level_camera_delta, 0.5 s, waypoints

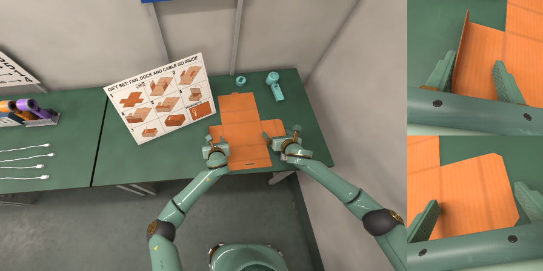R 297 787 373, -9 62 78, 100 3 9, 104. L 6 782 345, -4 62 79, 99 -5 10, 52. Base. Camera 804, -5 90 43, 100 6 0

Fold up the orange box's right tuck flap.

R499501500501498501499 L511507501500499501500
